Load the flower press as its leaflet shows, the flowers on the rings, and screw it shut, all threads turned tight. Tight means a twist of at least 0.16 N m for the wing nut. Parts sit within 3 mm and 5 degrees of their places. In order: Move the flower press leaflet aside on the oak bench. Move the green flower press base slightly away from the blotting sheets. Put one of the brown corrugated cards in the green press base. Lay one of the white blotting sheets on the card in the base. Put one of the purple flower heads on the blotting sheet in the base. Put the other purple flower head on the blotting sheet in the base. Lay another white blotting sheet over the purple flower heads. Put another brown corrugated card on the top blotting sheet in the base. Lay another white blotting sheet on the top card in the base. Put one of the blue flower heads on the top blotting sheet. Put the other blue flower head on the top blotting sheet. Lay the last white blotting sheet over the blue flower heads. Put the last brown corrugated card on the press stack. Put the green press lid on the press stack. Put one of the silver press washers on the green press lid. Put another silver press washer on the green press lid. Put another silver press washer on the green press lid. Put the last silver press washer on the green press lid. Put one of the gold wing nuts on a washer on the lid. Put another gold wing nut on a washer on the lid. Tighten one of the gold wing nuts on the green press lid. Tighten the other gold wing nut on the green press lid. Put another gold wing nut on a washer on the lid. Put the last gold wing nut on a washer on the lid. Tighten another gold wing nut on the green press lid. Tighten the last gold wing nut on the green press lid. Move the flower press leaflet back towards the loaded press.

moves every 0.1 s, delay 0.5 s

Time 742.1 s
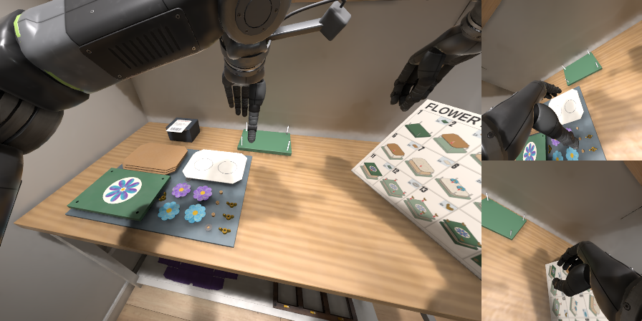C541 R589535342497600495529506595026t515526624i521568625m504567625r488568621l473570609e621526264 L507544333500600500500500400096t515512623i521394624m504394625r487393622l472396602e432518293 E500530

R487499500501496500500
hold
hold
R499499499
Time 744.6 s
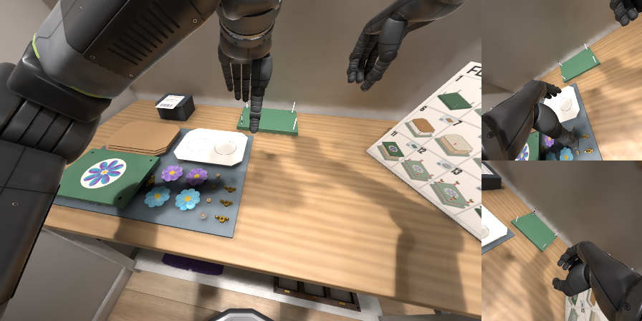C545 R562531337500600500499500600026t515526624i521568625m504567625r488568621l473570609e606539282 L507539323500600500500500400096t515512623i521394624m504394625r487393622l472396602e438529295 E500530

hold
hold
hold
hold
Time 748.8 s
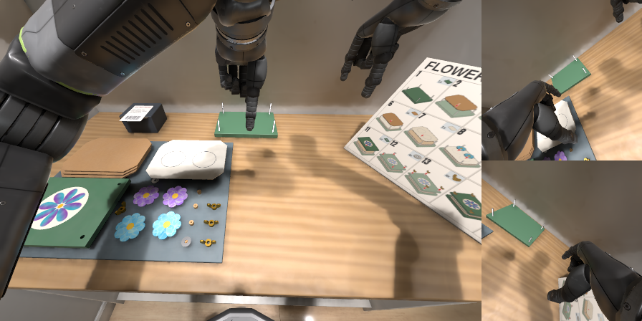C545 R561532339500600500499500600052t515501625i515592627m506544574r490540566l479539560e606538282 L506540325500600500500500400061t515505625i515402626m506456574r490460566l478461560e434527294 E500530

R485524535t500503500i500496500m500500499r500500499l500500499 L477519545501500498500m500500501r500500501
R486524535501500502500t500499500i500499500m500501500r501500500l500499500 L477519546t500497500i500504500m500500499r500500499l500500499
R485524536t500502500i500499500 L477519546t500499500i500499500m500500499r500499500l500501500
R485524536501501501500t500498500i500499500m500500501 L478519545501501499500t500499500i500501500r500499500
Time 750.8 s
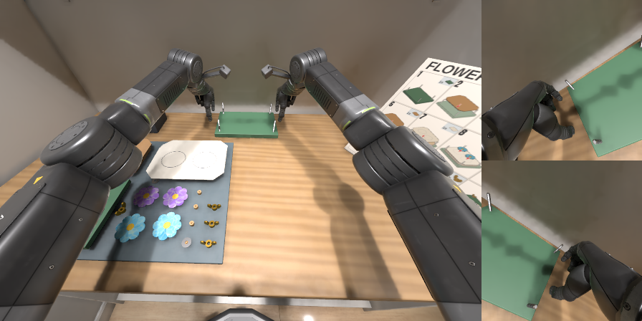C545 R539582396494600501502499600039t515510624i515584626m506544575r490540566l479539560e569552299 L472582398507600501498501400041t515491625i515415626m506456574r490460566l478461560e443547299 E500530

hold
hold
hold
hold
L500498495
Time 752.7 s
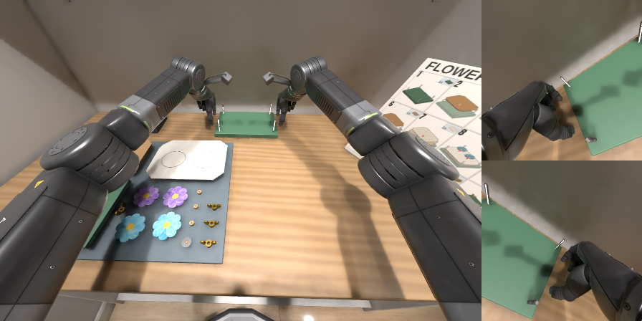C545 R540587395494600501502499600039t515510624i515584626m506544575r490540566l479539560e572554298 L474587397506600501498501400041t515491625i515415626m506456574r490460566l478461560e440550299 E500530

hold
hold
hold
R496499498 L503499498
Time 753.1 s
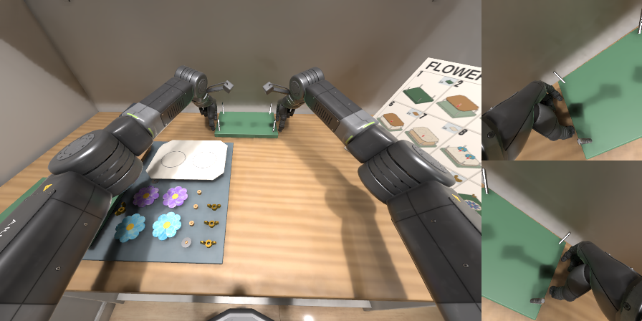C545 R541592395493600501502499600039t515510624i515584626m506544575r490540566l479539560e574558298 L474592397507600500498500400041t515491625i515415626m506456574r490460566l478461560e440553299 E500530

R493499498 L507499498
R490499499 L510499498501501500500
R490499499 L510498498
R489498499500500501500 L510498498i500501500
R488498498t502500500 L512498498t502495500i501506500m500500498r500500498l501500498
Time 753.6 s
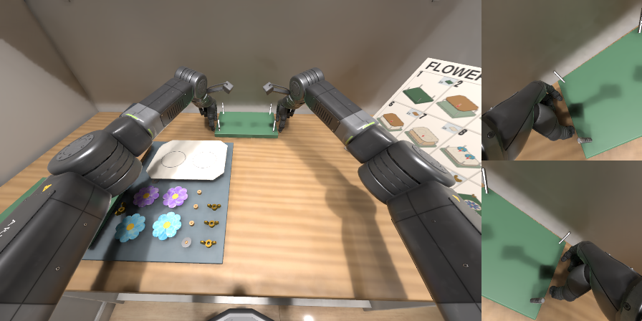C545 R541592395493600501502499600039t515510624i515584626m506544575r490540566l479539560e574558298 L474592397507600500498500400041t515491625i515415626m506456574r490460566l478461560e440554299 E500530

R489499498t504500500 Lt504494500m500500497r500500497l501500497
R489498498 Lm500500497r500500497
R489493498t506500500i503501500 L510493497i502503500m500500497r500500497l500500497
R489486498t507500501 L510486497t505497500i502502500m500500497
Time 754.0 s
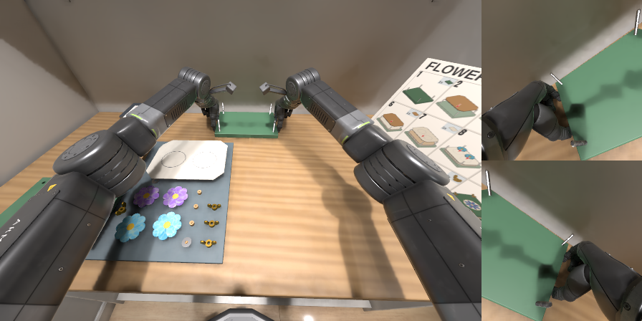C545 R538592395494600501502499600039t512509624i513584625m506544575r490540566l479539560e572558298 L476592397506600501498501400041t512492624i514416625m506456574r490460566l478461560e442554299 E500530

R490474498i504500500 L510474497t505499500i502501500r500499498l500499499
R490464495t508500500i504500500 L511465494m500500499r500499500
R494462488t509500500 L514462486i502501500m500500501l500500501e502481499
R498467480t510499500i505499500 L519467477t505501501m500500502r500500502e488486499
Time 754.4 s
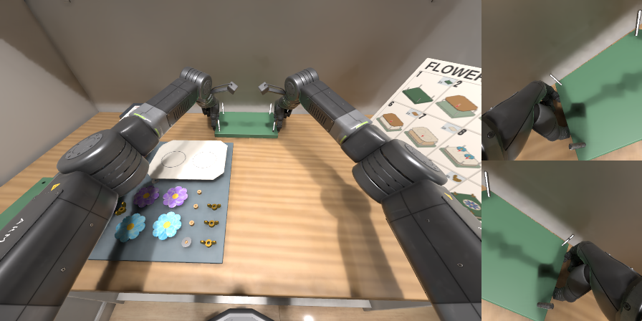C545 R538592395493600501504499600040t511509624i513584625m506544575r490540566l479539560e571558299 L477592397506600501499501400037t510489624i513418625m506456571r490460563l479461557e443553300 E500530

R504478470 L525479467500502499500m500500502l500500502
R509488462t511499500i506499501e543507488 L529489460m500500502
R512495457 L532496455500502499500r500500501
R512496456500497501500t511499500 L532496454t506502500
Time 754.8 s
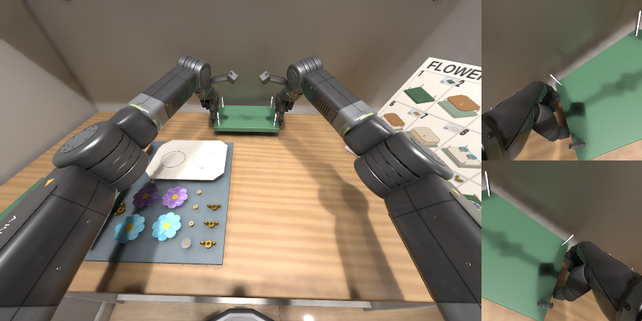C546 R538584395494600501504500600039t511510624i513585625m506544575r490540566l479539560e571554298 L477584397506600501499501400037t509488624i513417625m506456569r490459561l479460555e445549299 E500530

R511496457t511499501i505499501 L532497453500502499500i502501500m500500501
R511496457 L532496454r500500501l501501501
R511496458500497501500t511500500 L532496455500502498500e497498499
R511496457t507499500i503499500 L532496454
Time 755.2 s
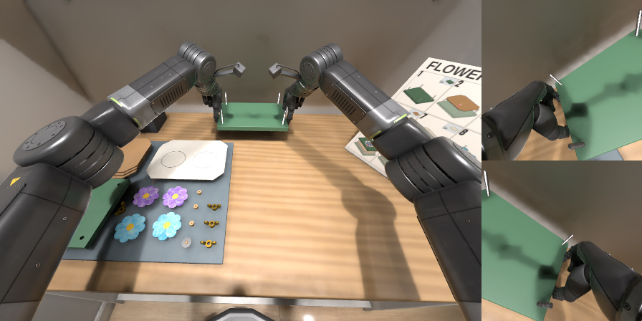C546 R544578384494600501504499600039t513510624i514584625m506544575r490540566l479539560e584554295 L483578385506600501500501400037t509488624i513416625m506456571r490459563l478460557e435547298 E500530

R510496457t503504500i501495500m500500498r500501499l500501499 L531497454
R510496457499497501500t502505500i501494500m500500497r500500497l501500497e527500476 L531497454
R510496460t503506500m500500497l501500497 L529497457500502499500
R509496464t505504500i503496500m500500497r500500497l501500497 L527496460
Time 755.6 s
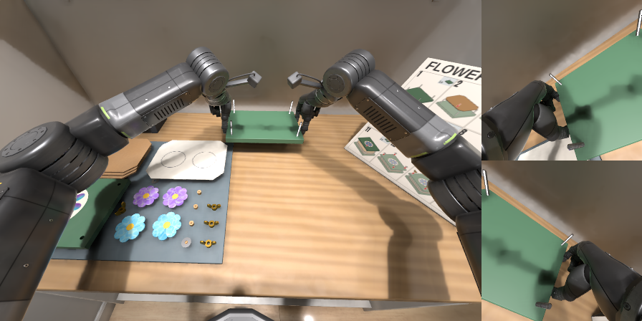C545 R553578368494600502503498600040t514508625i515584626m506544575r490540566l479539560e601558287 L491578369505600501501501400037t508488624i513416625m506456572r490459564l479461558e427548297 E500530

R504497471i503498500m500500497l500501498 L522496469
R499497480500496501500t505501500r500501499 L517497478
R494497489t505500500i503498500 L512497487
R492497494i503498500m500500501r500501501l500500501 L510497492
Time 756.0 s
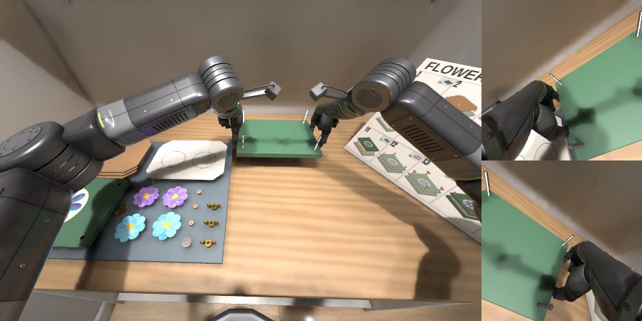C545 R561578352494600502503498600038t511510624i513583625m506544572r490540564l479539558e614561277 L500578353506600502502501400037t508488624i513416625m506456572r490459565l479461559e425548297 E500530

Rm500500502r500500501
Rt505499501i503499501m500500502r500500501l501500502
Rm500500502r500500501
Rr500500501
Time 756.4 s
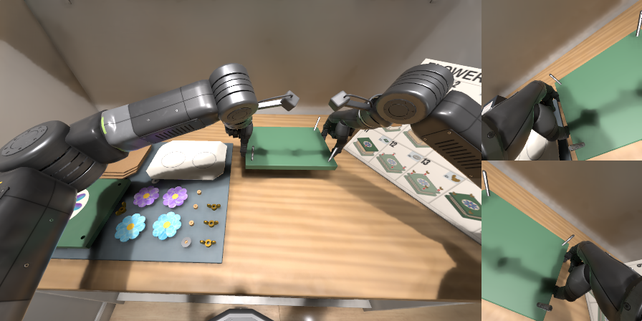C545 R566578343494600501503499600036t510512624i513584625m506544569r490540562l479540555e622561269 L505578344506600502502502400038t508488624i513416625m506456572r490459565l479461559e427548297 E500530

Rt505498500i503498500r500500501
R489500498t505500500i503497500 L507499496
R489507497t505502500i503495500m500500499r500500499 L507506496500503499500
R489516497t505501500i503497500l500500499 L507516495e502507501
R489523497t505500500 L507524496
R490524498t505499500i503498500 L508524496
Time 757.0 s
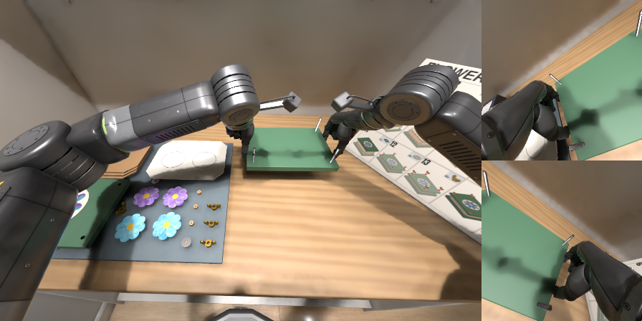C545 R566578342494600501502499600037t510512624i512585625m506544572r490541564l479540557e622561267 L505578343506600501502501400038t508488624i513415625m506456572r490459565l479461559e428548297 E500530

R490520498 L508519496
R490513498l500500501 L508513496
R489509497t505499501m500500501r500500501 L507508496
R490504498t505498501i503499501 L506504497
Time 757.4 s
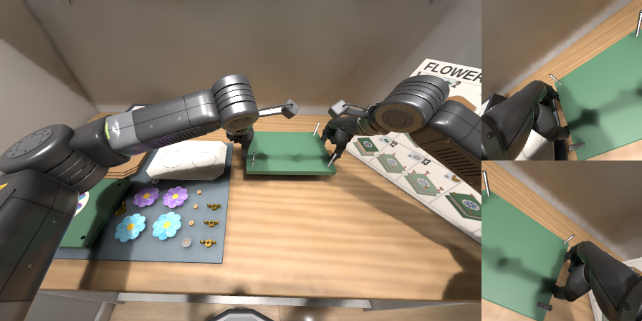C545 R566583342494600501503499600036t510512624i513584625m506544571r490541563l479540557e623562267 L505583343506600501502501400038t508488624i513415625m506456572r490459565l479461559e427550297 E500530

R493501498t505497501i503500501m500500502r500500502l500500501 L504501497t507503501i503500501m500500501r500500501
R496499498t505496500i502501500m500500502r500500502l500500501 L501499497t507504501i503499501m500500502l500500501
R499498498t505496500i503501500m500500502r500500502l500500501 L498498497
R503498498t505496500 L494498497
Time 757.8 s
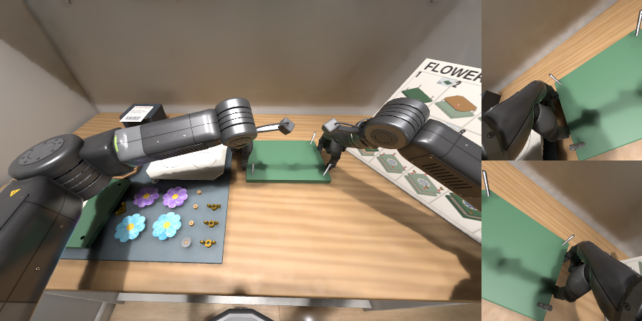C545 R566591342494600501503499600037t510512624i513584625m506544571r490541563l479540557e624566265 L505591343506600501502501400038t508488624i512415625m506456573r490459565l479461559e426554297 E500530

R507497498t505497500i503501500l501500501 L491498497t506503500
R507494498t504498500 L491495498
R504489499t501500500i501500500l500499501 L493489499t501501500
R501480499t499500500i500499500 L497480500t499500500e500487500
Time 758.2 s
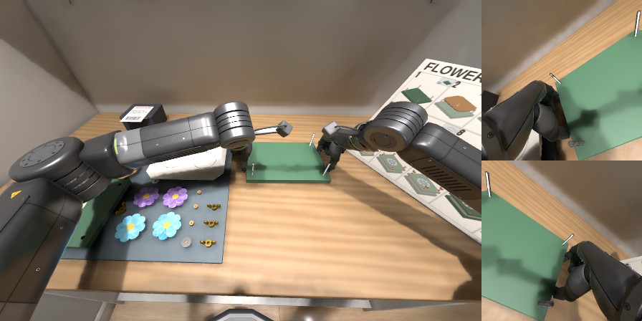C545 R566593342493600501501499600040t511510624i512586625m506543573r490540565l478540558e624566264 L505592343507600501501501400040t510490624i513414625m506456574r490459565l479461559e426556297 E500530

R500470499t498501500i499500500 L499470500
R499462499i499500500e496484509 L499463499t499499500
R499460499 L499460499
R499465499 L499465499
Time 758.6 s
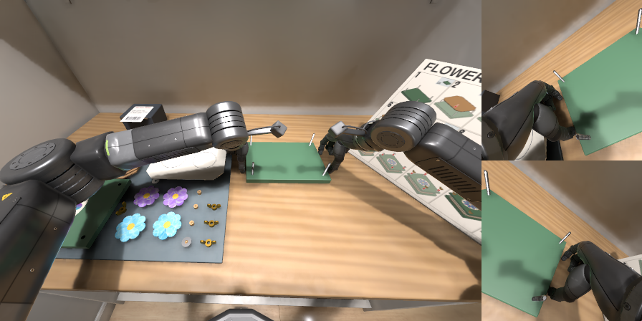C545 R569592342493600501500499600044t517507624i516587625m506543574r490540566l479540559e626566262 L502592342507600501500501400044t517493624i515414626m506456574r490459566l479461559e423556297 E500530

R499474499 L499475499
R499483499 L500484499
R499491499 L499492499
hold
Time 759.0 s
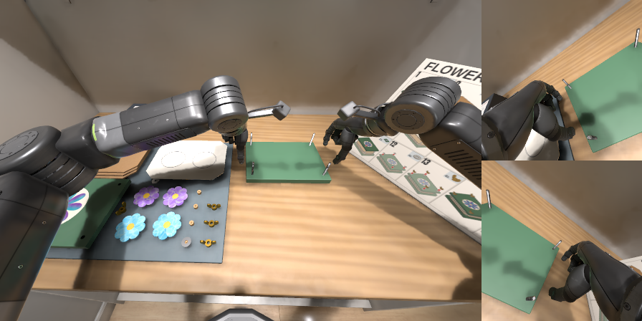C545 R569580342493600501500499600043t515507624i515587625m506543574r490540566l478539560e625562264 L502580342507600501500501400043t515493624i515414626m506456574r490459566l479461560e423550296 E500530

hold
hold
hold
hold
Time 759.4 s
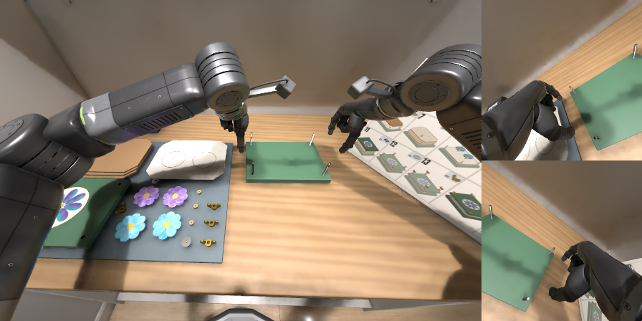C545 R569571342493600501499499600043t515507624i515586625m506543574r490540566l478539560e623558267 L502571342507600501500501400043t515493624i515414626m506456574r490459566l479461560e424545296 E500530

R498499500 L498499500
L498499501
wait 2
R499498499
hold
R499494499 L499494498e504505501
R499485498501500499500e492503504 L499485497501500500500e509511500
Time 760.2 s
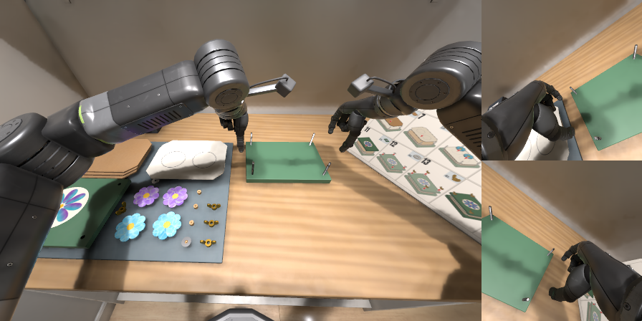C545 R569571342493600501500499600043t515507624i515586625m506543574r490540566l478539560e623558267 L502571343507600501500501400043t515493624i515414626m506456574r490459566l479461560e424544296 E500530

R499475497e487502505 L500476497e515513497
R499473497e484499504 L500473497e518510494
R499478499e484496503 L499478499e519510493
R499488501499500500500e484502504 L499488501e520516494
R499498502e487510505 L499499502499500500500e518522496
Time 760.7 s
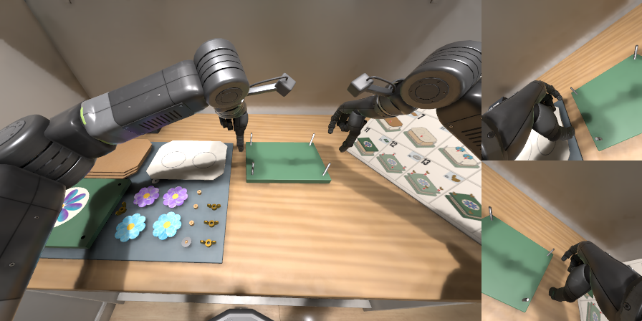C545 R569570342493600501500499600043t515507624i515586625m506543574r490540566l478539560e623558267 L502570343507600501500501400043t515493624i515414626m506456574r490459566l479461560e425545297 E500530

Re492510504 L499503501e512517499
hold
hold
hold
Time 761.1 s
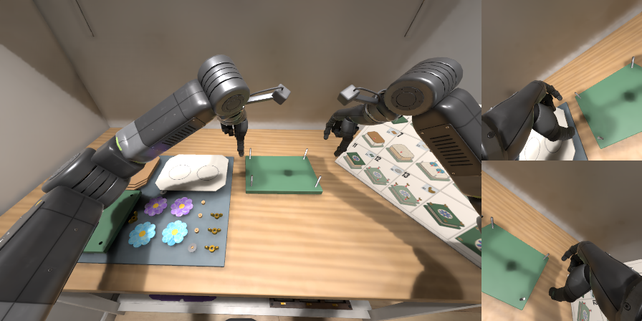C542 R569573350493600502499498600043t515507624i515586625m506543574r490540566l478539560e618569277 L502572350507600502500502400043t515493624i515414626m506456574r490459566l479461560e431561303 E500530

hold
B499502505
B497508519
B494516537
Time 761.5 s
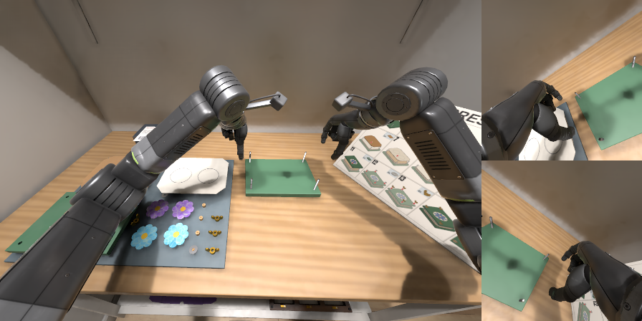C541 R569575351493600501499499600043t515507624i515586625m506543574r490540566l478539560e614574278 L502575352507600501500501400043t515493624i515414626m506456574r490459566l479461560e435569302 E500530

B491523553
B489528563
B488529568
B488528566
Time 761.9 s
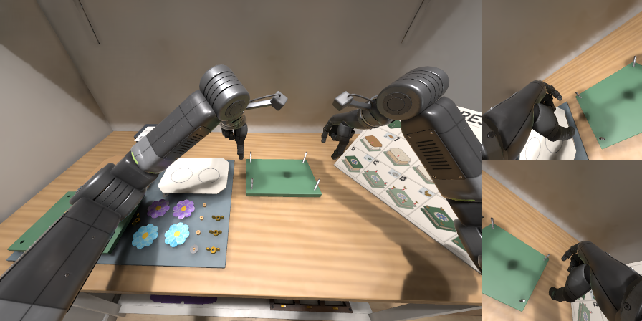C541 R569575351493600501499499600043t515507624i515586625m506543574r490540566l478539560e614573278 L502575352507600501500501400043t515493624i515414626m506456574r490459566l479461560e436569303 E500530

B490524557
B493519544
B496511527
R501500500
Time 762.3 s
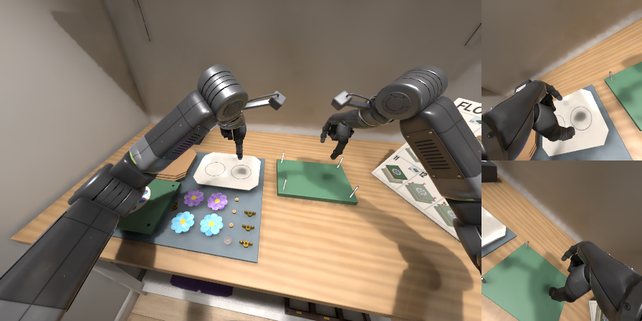C541 R568574351493600501499499600043t515507624i515586625m506543574r490540566l478539560e617573276 L501575351507600501500501400043t515493624i515414626m506456574r490459566l479461560e439569304 E500530

hold
hold
hold
R497498498500500500500
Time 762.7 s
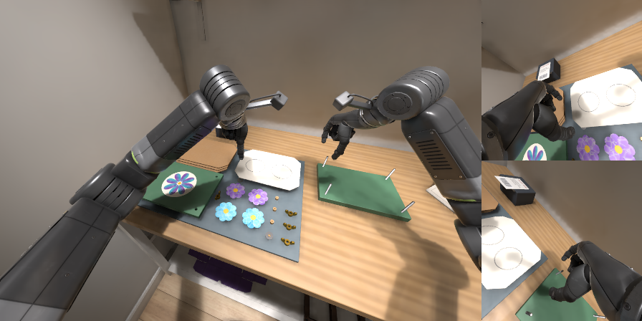C541 R569574351494600501500499600043t515507624i515586625m506543574r490540566l478539560e617573278 L502575352507600501500501400043t515493624i515414626m506456574r490459566l479461560e438569304 E500530

hold
hold
hold
R493500501500501500500t500502500i500498500 L494500502t500499500i500501500e492496499
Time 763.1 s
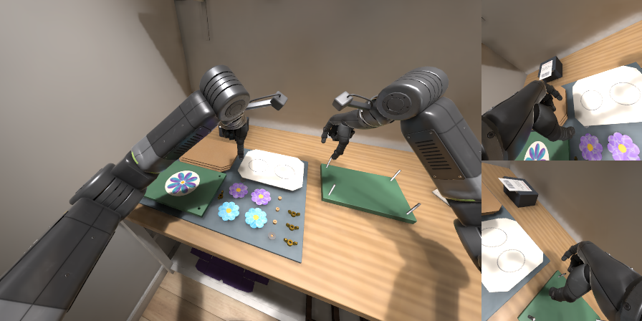C541 R569575351493600501499499600043t515507624i515586625m506543574r490540566l478539560e614573279 L502575352507600501500501400043t515493624i515414626m506456574r490459566l479461560e435569302 E500530

R485500502500503500500t500505500i500494500m500500499r500500499l501500499 L486501506500501500500t500497500i500503500m500500499e483492498
R473502505500505500500t500502500i500498500m500500501r500499500l501500500 L474502513500502500500t500496500i500504500m500500497r500500498l500499498e476495497
R463503507500506500500m500500501r500499500 L466504518500503500500t500499500i500501500m500501500r500501500l500499500e474501495
R454506510500508500500r500500501 L458506523500504500500m500500501l500500501
R449505512500509500500 L453506526500504499500
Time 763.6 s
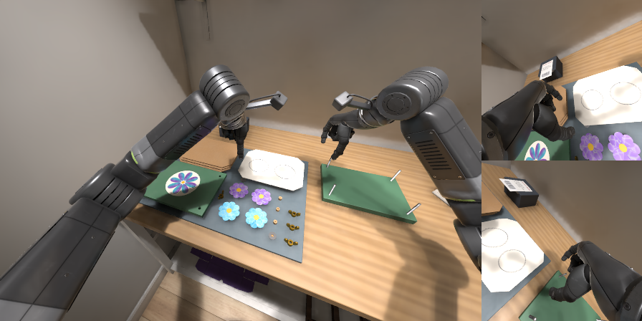C541 R569575351493600501499499600043t515507624i515586625m506543574r490540566l478539560e614574279 L502575352507600501500501400043t515493624i515414626m506456574r490459566l479461560e435569302 E500530

R446507512500510499500 L450506527500504499500
R445506512501510499500 L449506527501504500500
R445506512501510500500 L449507527501505500500
R446507512501510500500 L450507527501505500500
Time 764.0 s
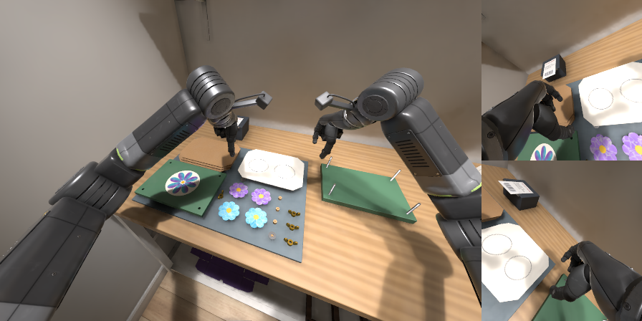C541 R560576353493600501505499600038t515510624i515583625m506543575r490540566l479539560e609574284 L494576356507600501497501400038t515490624i515417626m506457573r490460565l479460558e427567301 E500530

R447507512500510500500 L451507528500504500500
R446507511500510500500e452486515 L451507528500504500500
R446506511500510500500e456474512 L451506528500504500500
R448507511501510500500e458468509 L451507526501504500500
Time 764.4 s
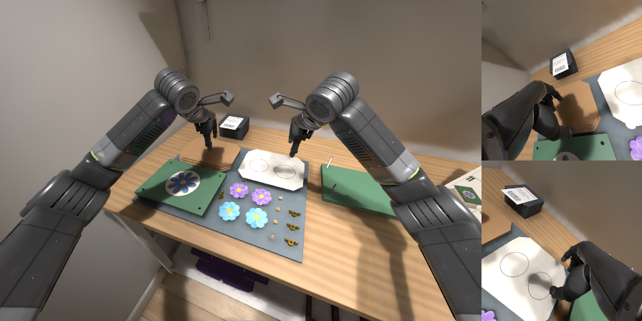C541 R540579358494600502518499598039t515510624i515584625m506544575r490540567l479539560e593574294 L475579367507600500492501400040t515491624i515416626m506456574r490460566l479461560e417569297 E500530

R455511510501509500500e461476505 L459510522501504500500
R465516508501507501500e465490502 L468516517501503501500
R480517505 L483517511
R493514501 L493514505
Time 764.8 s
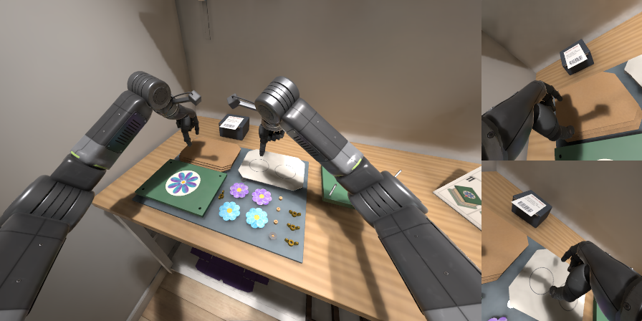C541 R519582363494600503531500595039t515510624i515584625m506544575r490540567l479539560e574571301 L456582378507600499485500401040t515491624i515416626m506456574r490460566l479461560e411569295 E500530

R500509499 L500509500501500500500
R501504498500500500500
hold
hold
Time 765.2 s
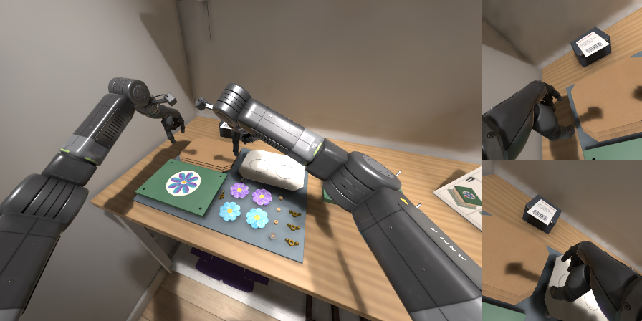C541 R501587368495600504543499590039t515510624i515584625m506544575r490540567l479539560e558562304 L439587388508600499480500402040t515491624i515416626m506456574r490460566l479461560e410567294 E500530

hold
hold
hold
hold
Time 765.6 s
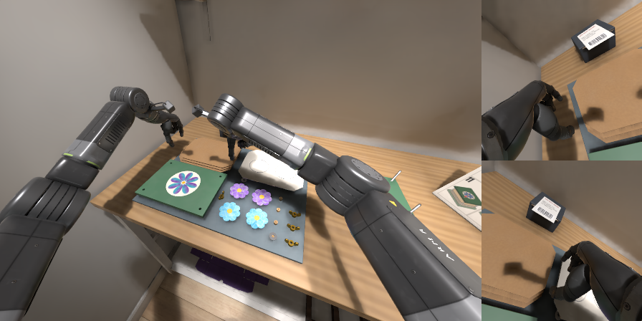C541 R498592368494600504544499590039t515510624i515584625m506544575r490540567l479539560e556564304 L437592389507600500479501402040t515491624i515416626m506456574r490460566l479461560e410569294 E500530

R503499499 L503498498
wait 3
R502500501500499500500t500498500i500502500 L504500501500502500500t500503500i500497500
R504502503500497500500t500493500i500507500 L506502504500504500500t500508500i500491500
R507505507500494500500t500487500i500512500 L510505507500507500500t500513500i500487500
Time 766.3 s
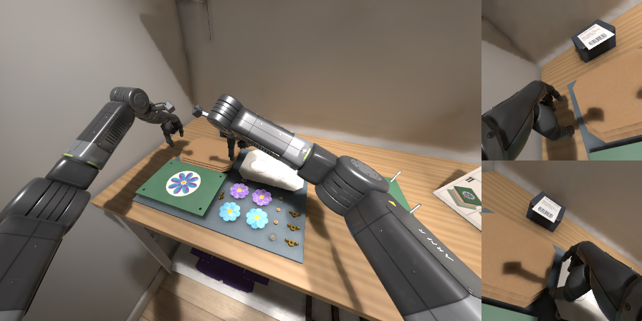C541 R498592368494600504544499590039t515510624i515584625m506544575r490540567l479539560e556564304 L437592389507600500480501402040t515491624i515416626m506456574r490460566l479461560e410570294 E500530

R508507509500493500500t500484500i500515500 L512506509500508500500t500516499i500485499
R507506508500494500500t500485499i500514499 L512506508500508500500t500514498i500488498
R505504505500495500500 L509503506500506500500i500493498
R503501502 L505501502
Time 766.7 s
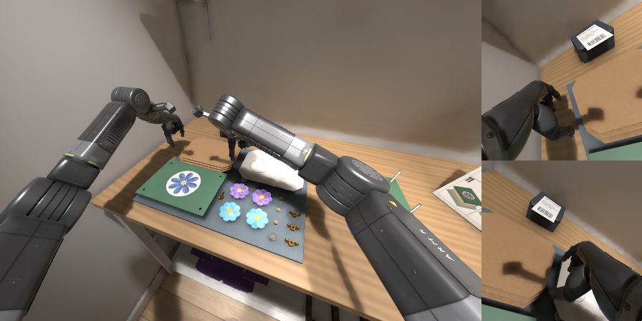C541 R499592369495600504543499590041t515509624i515585625m506544575r490540567l479539560e557564304 L438592390507600500478501402042t515492624i515414626m506456574r490460566l479461560e410570294 E500530

Lt500501500
hold
R501499499
hold
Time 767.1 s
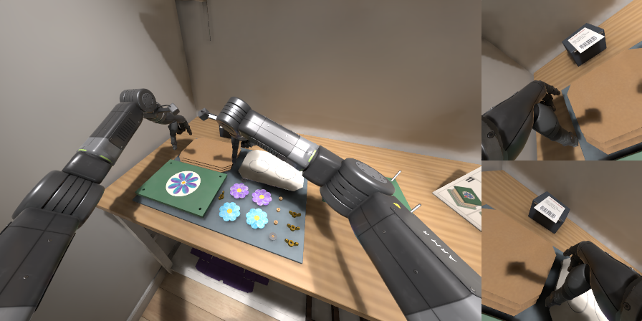C541 R501595372494600503535499594069t515490624i515604624m506544575r490540567l479539560e559566303 L442595393507600498468501405069t515510623i515396624m506456574r490460566l479461560e416568297 E500530

hold
hold
hold
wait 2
R498503500 L504503498
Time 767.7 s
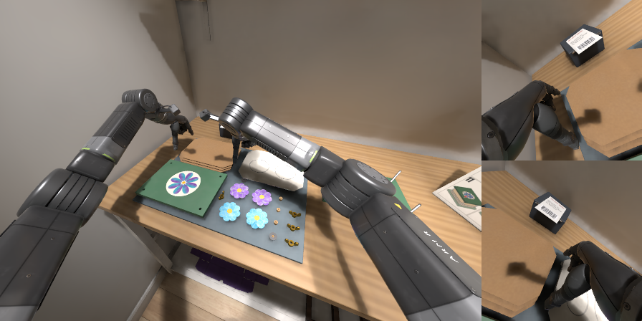C541 R502595373494600503534499594070t515488623i515603624m506544575r490540567l479539560e560566303 L442595394507600498467501406071t515512623i515397624m506456574r490460566l479461560e418567298 E500530

R496507502500500501500 L507507498500500501500
R496511501 L506511498
R498510500 L504509499
R497507499 L504507497
R494503499 L505502495
R493500497500499500500 L501500492
R493499494 L496498491
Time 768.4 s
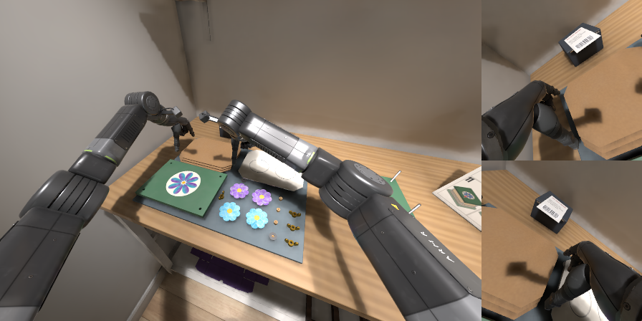C541 R500597373494600503534499594070t515488623i515603624m506544575r490540567l479539560e559567303 L444598394507600498467501406071t515512623i515397624m506456574r490460566l479461560e418569298 E500530

R494498492i501502499 L494499490
R494498491i501503499 L494498490
R496498493 L494498492499499500500
R498497494t500507501i500501500 L494496495t500497501i500501500
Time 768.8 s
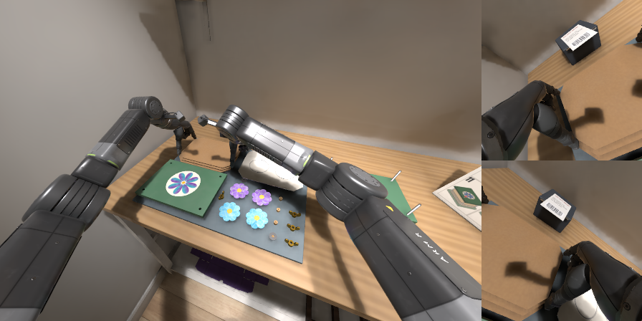C541 R498600373494600503534499594070t515488623i515603624m506544575r490540567l479539560e558569303 L445600393506600498467501406071t515512623i515397624m506456574r490460566l479461560e418571297 E500530

R503491495t500513501 L494491498500499500500t500492501i500501500
R506485494500502500500t500515501 L494485498501498500500t500488501i500499500
R507484493501505500500t500513500 L493484497501495500500t500488500
R506489491501508500500t500502501i500494502m500500499r500500499e501493501 L492487495501492500500t500488500
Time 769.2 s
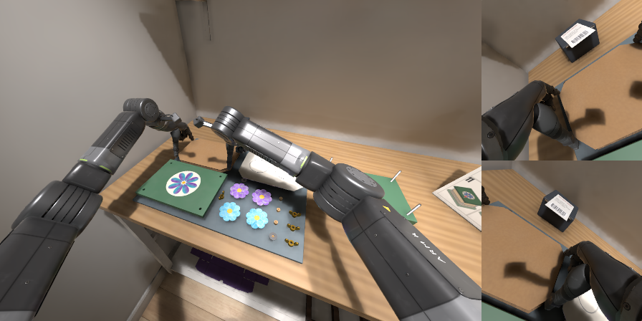C541 R496600371494600503533499594071t515488623i515603624m506544575r490540567l479539560e556569303 L442600389506600498467501406071t515512623i515396624m506456574r490460566l479461560e414573295 E500530

R505493491500508500500t500503500i500489502m500500497r500500497l500501498 L492492495500492500500t500498500i500503500
R504494493500506500500t500504500i500494501m500500499r500500499l500501500 L495495495500494500500t500497500i500508501m500500498r500499498l500500498
Rt500503499i500493499m500500501r500500501 L498496497t500496500i500503500m500500501r500499501l501500500
R502498498500502500500t500503500i500492499l500500501 L499497498500498500500i500503499m500500501
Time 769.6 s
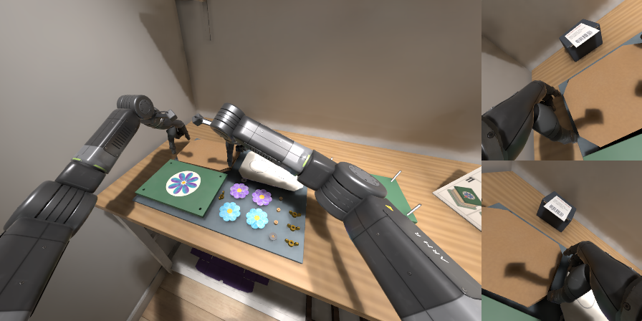C541 R496597369494600503534499594056t515502624i515604624m506544575r490540567l479539560e557568303 L440597389507600499469501405059t515502624i515400625m506456574r490460566l479461560e412572294 E500530

Ri500491499 Li500502498l500500501
Rt500505500i500499500m500500499r500500499l500500499
Rt500501500i500498500m500500501r499500500l500499500 Li500506499
Rt500501500i500496500m500500499 Lt500495500i500501500m500500499r500500499l500500499
